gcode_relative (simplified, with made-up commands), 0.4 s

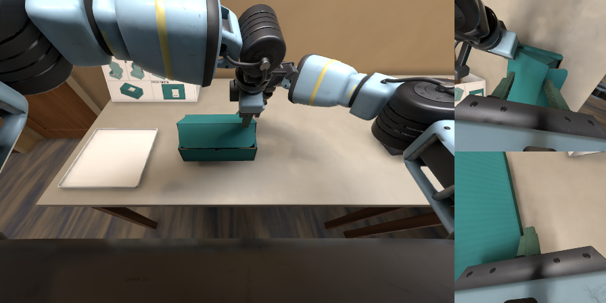R 671 -48 64, 13 49 -86, 99 -1 15, 0. L 541 -51 184, 32 0 -95, -95 -1 -32, 62. Base. Head 0 55. Camera 199 0 479, 57 0 -82, 0 -100 0

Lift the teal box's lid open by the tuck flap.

T1 G91 G1 X0.0 Y0.0 Z0.0 A0.0 B0.0 C0.0 S1.2
T2 G91 G1 X-3.0 Y0.0 Z2.8 A0.1 B-0.2 C-0.1 S60.8
